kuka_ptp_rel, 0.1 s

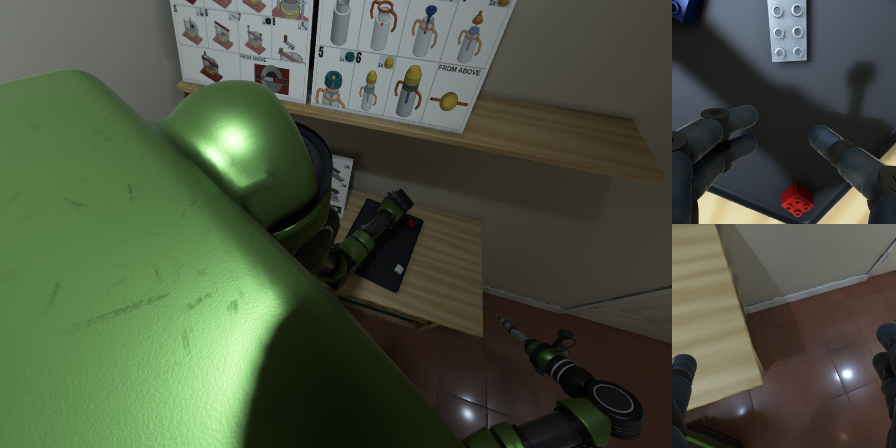R joints 12 6 98 49 -97 45, 597 -201 1055, 62 19 -76, 43 -90 13, 126, tips 0 -75 146, 12 74 147, -12 74 147. L joints 16 10 80 -27 -62 -134, 545 396 933, -3 -2 -100, 57 82 -3, 37, tips 0 27 145, 12 -27 146, -12 -27 146. Torso joints 815. Base. Head 58 59. Camera 69 58 1805, 27 44 -86, 85 -53 0

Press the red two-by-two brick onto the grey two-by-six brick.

L: PTP_REL {A1 -1.09, A2 3.03, A3 -5.18, A4 3.28, A5 4.22, A6 -6.13}
L: GRIP(42.0)
